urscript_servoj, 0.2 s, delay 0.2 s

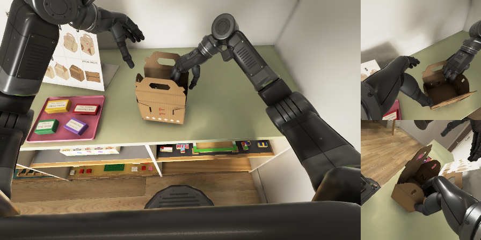R joints 60 18 -43 74 87 -91 -49, 489 -36 953, -14 8 -99, -7 99 9, 30, tips 15 24 125, 21 69 126, 4 69 125, -13 70 121, -26 72 109. L joints 64 34 -36 110 59 -92 53, 502 112 1099, -4 -38 -92, -99 11 -1, 96, tips 15 16 121, 21 -111 122, 4 -111 123, -12 -111 120, -28 -109 99. Torso joints 312. Base. Head -2 57. Camera 76 -2 1389, 52 -2 -85, -4 -100 0
servoj([1.0460, 0.3081, -0.7502, 1.2928, 1.5259, -1.5941, -0.8473]) # right
rq_move(176) # right
set_thumb([0.015, 0.024, 0.125]) # right
set_index([0.021, 0.069, 0.126]) # right
set_middle([0.004, 0.069, 0.125]) # right
set_ring([-0.013, 0.070, 0.121]) # right
set_little([-0.026, 0.072, 0.109]) # right
servoj([1.1114, 0.6000, -0.6228, 1.9163, 1.0336, -1.5973, 0.9336]) # left
rq_move(0) # left
set_thumb([0.015, 0.016, 0.121]) # left
set_index([0.021, -0.111, 0.122]) # left
set_middle([0.004, -0.111, 0.123]) # left
set_ring([-0.012, -0.111, 0.120]) # left
set_little([-0.028, -0.109, 0.099]) # left
set_torso([0.312])
set_base([0.000, 0.000, 0.0000])
set_head([-0.0399, 0.9932])

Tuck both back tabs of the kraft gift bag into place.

servoj([1.0711, 0.2786, -0.7950, 1.3067, 1.5008, -1.6297, -0.9349]) # right
rq_move(175) # right
set_index([0.020, 0.069, 0.126]) # right
set_middle([0.004, 0.068, 0.125]) # right
set_ring([-0.012, 0.069, 0.121]) # right
set_little([-0.022, 0.073, 0.109]) # right
servoj([1.2122, 0.4670, -0.7265, 1.8528, 0.9515, -1.6623, 0.9683]) # left
set_ring([-0.012, -0.111, 0.119]) # left
set_base([0.000, 0.000, -0.0002])
